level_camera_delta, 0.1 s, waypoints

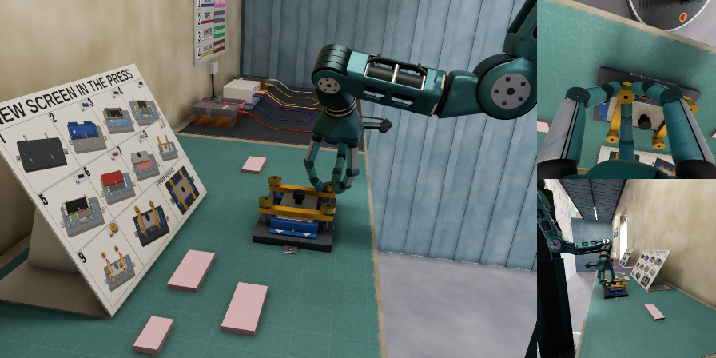R 146 343 845, 0 100 0, -42 0 -91, 22, tips 0 -18 153, 14 8 153, -20 12 154. Base. Camera 408, 2 37 93, 100 -5 0

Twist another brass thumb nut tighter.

R496498503500498501499t500500499i499499499m499500500 B500500500
